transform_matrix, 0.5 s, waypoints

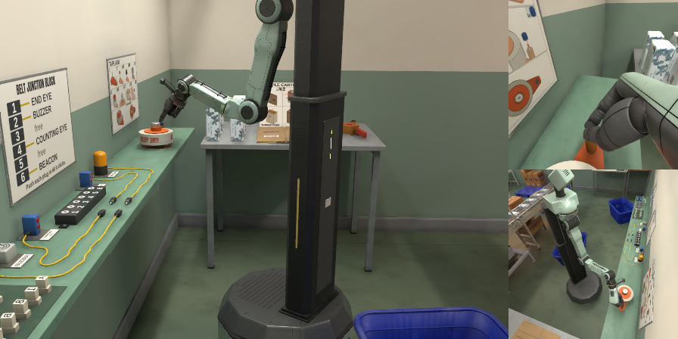R 690 12 106, 50 30 -81, 51 -86 0, 0, tips 19 47 148, 23 61 150, 8 53 79, -14 50 71. Base. Camera -999 1673 533, 55 -79 -28, -82 -57 1
matrix: 0.701 0.512 0.496 0.690 0.415 -0.859 0.300 0.012 0.580 -0.005 -0.815 0.106; gripper: 0.000; thumb: 0.019 0.047 0.148; index: 0.023 0.061 0.150; middle: 0.008 0.053 0.079; ring: -0.014 0.050 0.071
base: 0.000 0.000 0.000

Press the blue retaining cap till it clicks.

matrix: 0.704 0.511 0.493 0.652 0.410 -0.859 0.305 0.000 0.580 -0.013 -0.815 0.162; thumb: 0.019 0.040 0.148; index: 0.022 0.070 0.150; middle: 0.008 0.052 0.087; ring: -0.014 0.048 0.079
